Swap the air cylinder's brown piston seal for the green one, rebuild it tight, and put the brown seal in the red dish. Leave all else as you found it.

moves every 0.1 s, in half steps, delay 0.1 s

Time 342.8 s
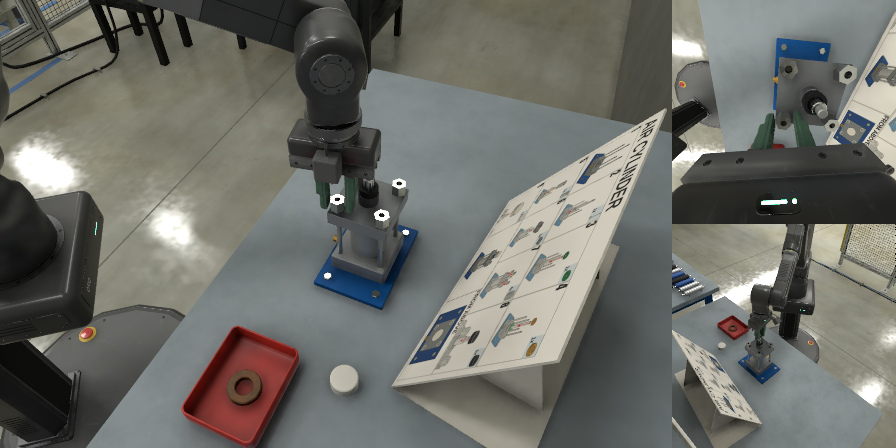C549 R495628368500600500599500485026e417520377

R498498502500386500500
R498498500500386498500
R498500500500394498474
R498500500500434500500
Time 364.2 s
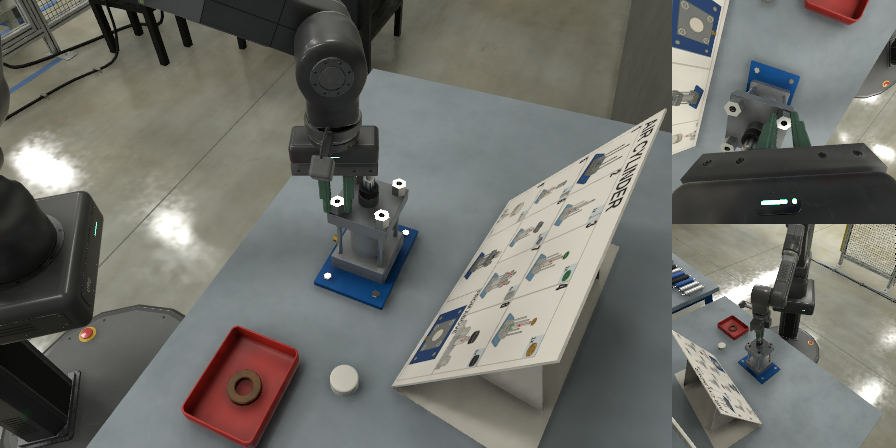C549 R495629368500600500400500508019e418521378

hold
hold
R498498500500502500511
hold
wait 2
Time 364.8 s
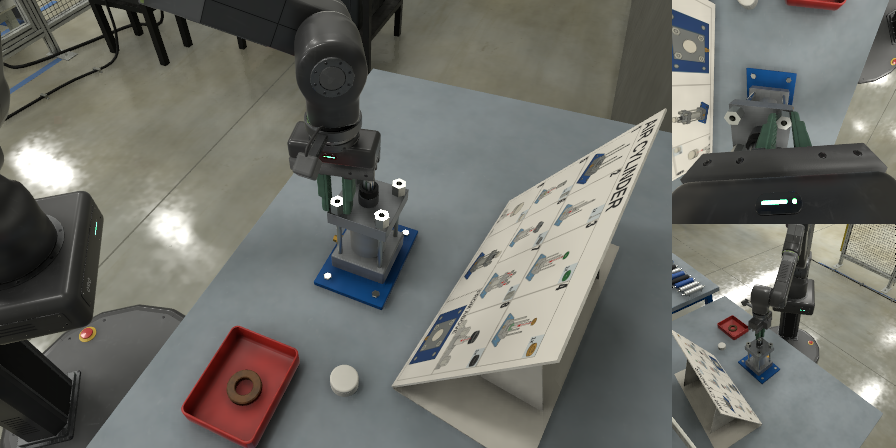C549 R495629368500600500403500523020e418521378

hold
hold
R498496500
R498480500
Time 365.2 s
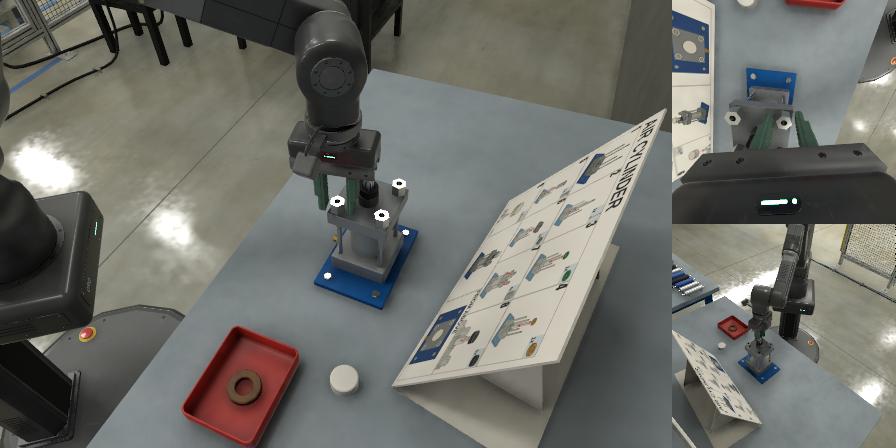C549 R495629368500600500403500524031e418521378

R500462498
R508456495500494498500
R521462491500484500500
R539476481500472500500
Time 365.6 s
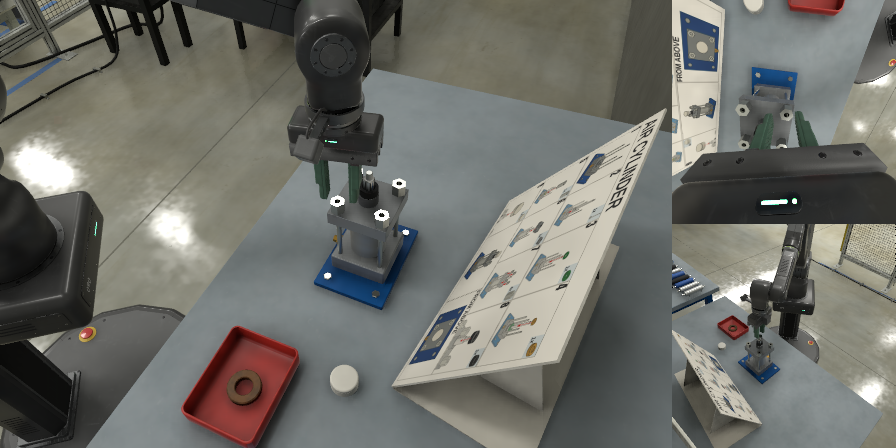C549 R497622368500600500402500520031e416519377

R554492474500462500500
R552504474500462500500
R543512479500470500500
R525522488500482500500
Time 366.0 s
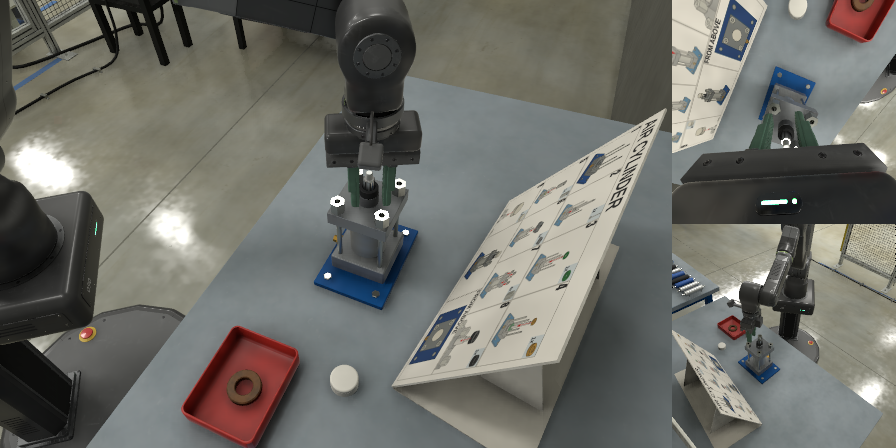C549 R508621362500600500400500494031e423524375

R512532495500492498500
R502534498500496498500
R498530500500498500469
R498518500500500500500
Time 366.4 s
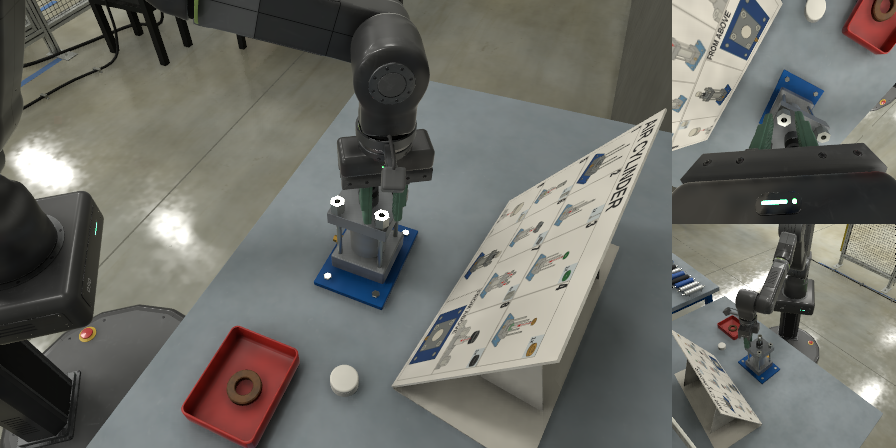C549 R511628361500600500401500488031e428528374

hold
hold
hold
hold
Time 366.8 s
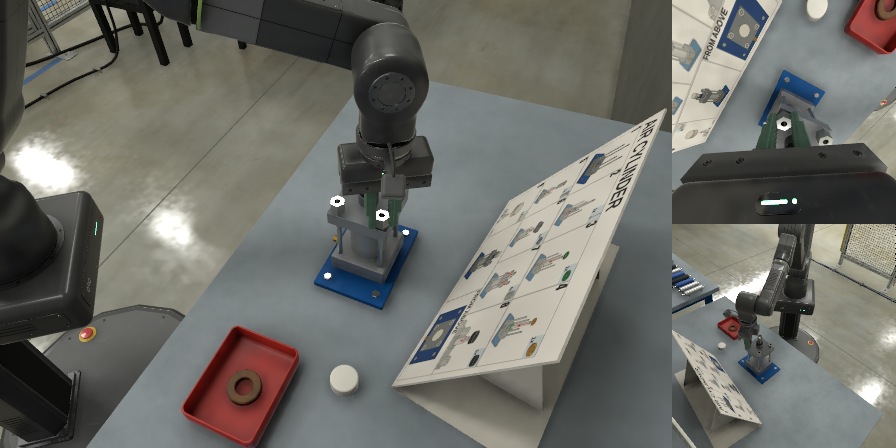C549 R511630361500600500401500488018e429529374

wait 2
R498498502500524500500
R498498502500546500500
R498498502500556500500
R498498502500554500500
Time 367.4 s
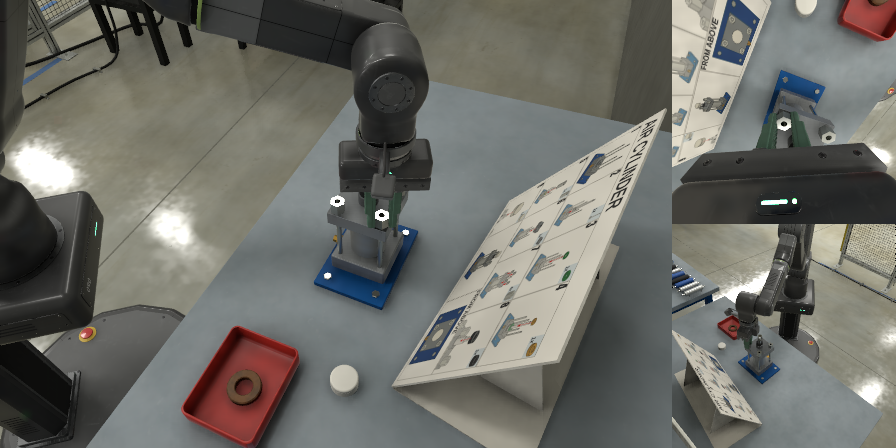C549 R511630361500600500400500504018e429529374

R498498500500534500500
hold
hold
R498498500
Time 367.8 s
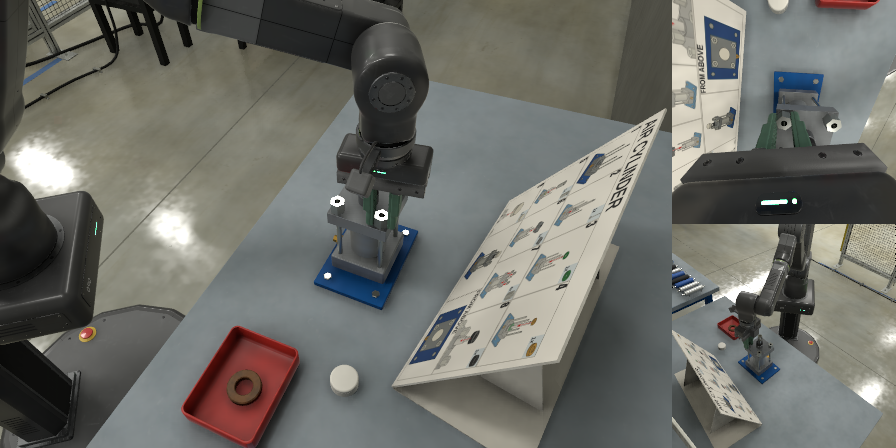C549 R511630361500600500404500528019e429529374

hold
R498498500500502500515
R498498500500502500512
hold
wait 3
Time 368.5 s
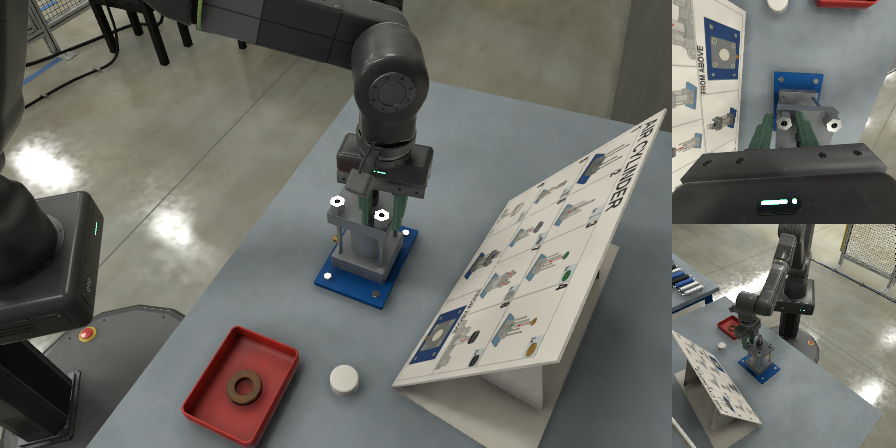C549 R511629361500600500404500529031e429529374

R498488500
R498470500
R496460496
R493468488500496500500
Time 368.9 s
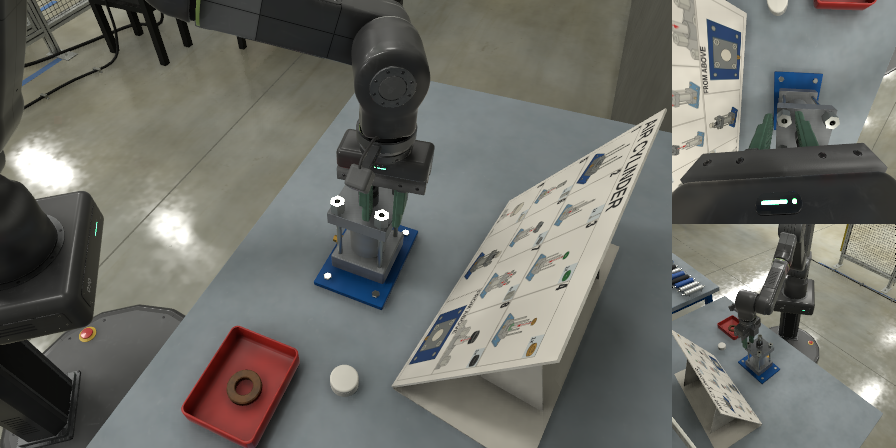C549 R511627361500600500404500529031e428528374

R490490475500488500529
R485518461500482500500
R480540447500478500500
R478554435500472498500
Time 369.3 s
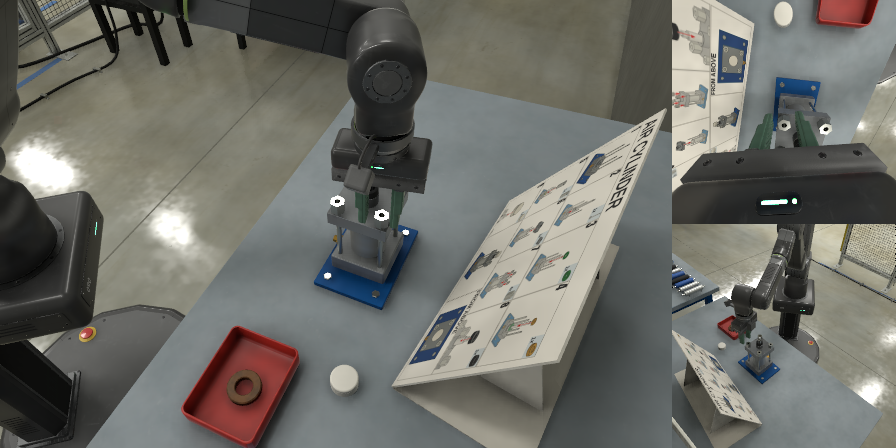C549 R509625356500600500402500521031e427527372

R475560430500470498500
R473562428500470500500
R475562428498468500500
R475560428498468500500
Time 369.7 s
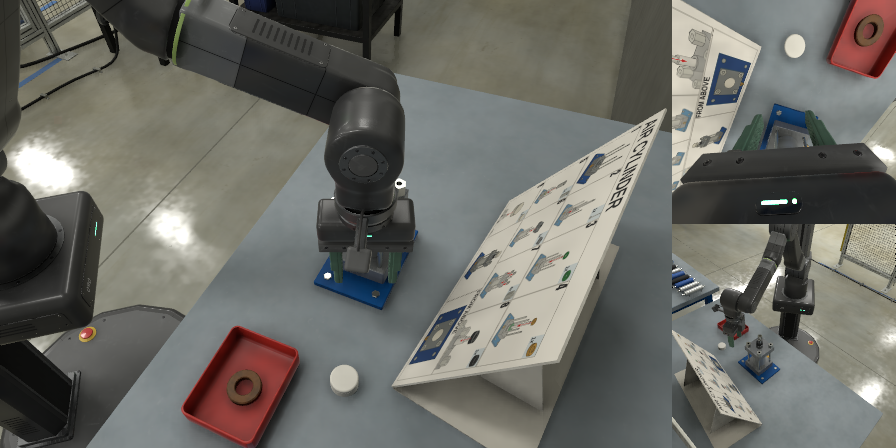C549 R504638341500600501400500499060e429530364

R475558430500470500500
R477556431500472500500
R478548443500476500500
R483534459500482498500
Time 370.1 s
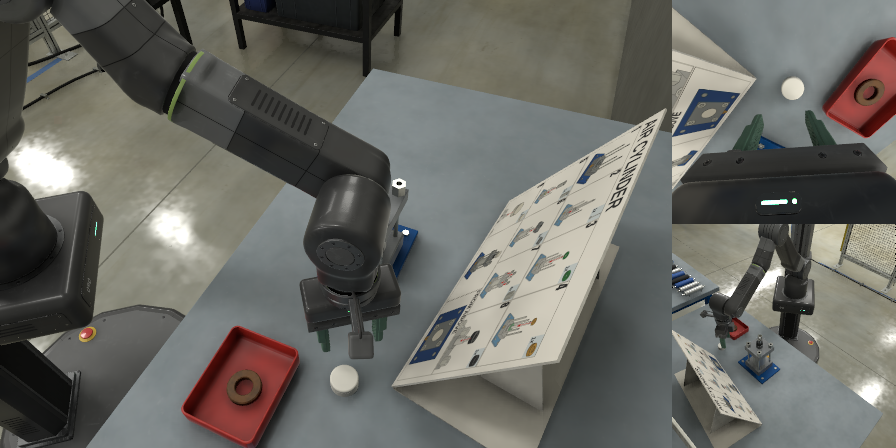C549 R499651325500600501403500476060e434535355

R490520477498490498500
R495506490498496500500
hold
R498498502
